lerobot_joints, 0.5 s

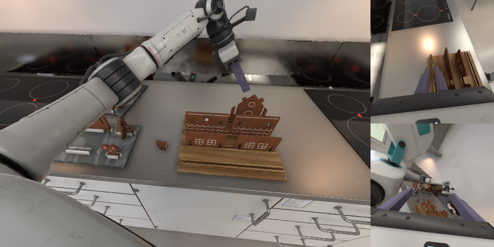R joints 19 50 61 133 -40 88 -21, 234 -239 413, 37 93 -7, 88 -32 35, 128. L joints 83 14 -51 50 -98 86 -39, 659 49 174, 19 -53 -82, -94 -34 1, 17. Torso joints 390. Base. Head 25 44. Camera 144 35 455, 64 31 -70, 43 -90 0
{"right_j1.pos": 18.9, "right_j2.pos": 49.6, "right_j3.pos": 60.5, "right_j4.pos": 132.5, "right_j5.pos": -40.3, "right_j6.pos": 87.9, "right_j7.pos": -20.9, "right_grip.pos": 100, "left_j1.pos": 83.0, "left_j2.pos": 14.2, "left_j3.pos": -51.3, "left_j4.pos": 50.3, "left_j5.pos": -97.9, "left_j6.pos": 86.2, "left_j7.pos": -38.7, "left_grip.pos": 13, "t1.pos": 390.5, "forward.pos": 0.0, "left.pos": 0.0, "turn_left.pos": 0.0, "pan.pos": 25.4, "tilt.pos": 44.5}

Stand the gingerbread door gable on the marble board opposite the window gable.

{"right_j1.pos": 18.9, "right_j2.pos": 49.6, "right_j3.pos": 60.5, "right_j4.pos": 132.5, "right_j5.pos": -40.3, "right_j6.pos": 87.9, "right_j7.pos": -20.9, "right_grip.pos": 100, "left_j1.pos": 82.6, "left_j2.pos": 12.2, "left_j3.pos": -52.0, "left_j4.pos": 48.0, "left_j5.pos": -98.7, "left_j6.pos": 84.1, "left_j7.pos": -39.4, "left_grip.pos": 13, "t1.pos": 390.5, "forward.pos": -0.2, "left.pos": 0.0, "turn_left.pos": 0.0, "pan.pos": 25.3, "tilt.pos": 44.4}
